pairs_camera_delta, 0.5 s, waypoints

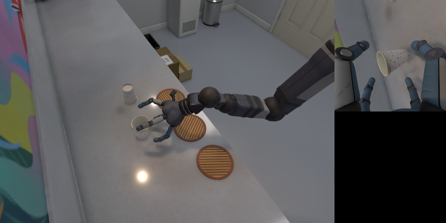R -71 43 759, -84 36 41, 41 91 4, 125, tips 0 -71 147, 70 0 146, 0 70 146, -72 0 147. Base. Camera 711, -1 -60 -80

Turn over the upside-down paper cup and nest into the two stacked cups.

position x=+24 y=-70 z=+4 rotation rx=+0.2 ry=-4.6 rz=+16.5 grip=+1 thumb thumb_x=+0 thumb_y=-1 thumb_z=+0 index index_x=+0 index_y=+0 index_z=+0 middle middle_x=+0 middle_y=+0 middle_z=+0 ring ring_x=+0 ring_y=+0 ring_z=+0
